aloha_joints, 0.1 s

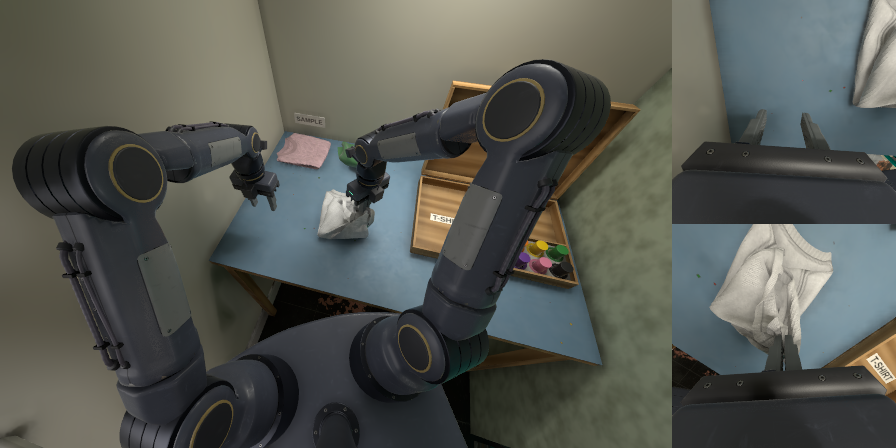R joints -4 28 -2 107 -26 48 -1, 447 -214 110, 2 0 -100, 36 -93 0, 3. L joints -28 47 -14 82 -10 58 -7, 527 69 122, 0 0 -100, -50 -86 0, 49. Torso joints 465. Base. Head -15 57. Camera 41 -19 705, 52 -14 -84, -26 -97 0
[-0.480, 0.825, -0.251, 1.431, -0.180, 1.013, -0.127, 0.45, -0.073, 0.494, -0.042, 1.860, -0.451, 0.833, -0.018, 0.03, 0.465, 0.000, 0.000, 0.000, -0.261, 0.995]

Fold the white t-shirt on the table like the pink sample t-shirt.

[-0.480, 0.825, -0.251, 1.431, -0.180, 1.013, -0.127, 0.45, -0.075, 0.486, -0.082, 1.876, -0.448, 0.785, 0.082, 0.00, 0.465, 0.000, 0.000, 0.000, -0.259, 0.995]
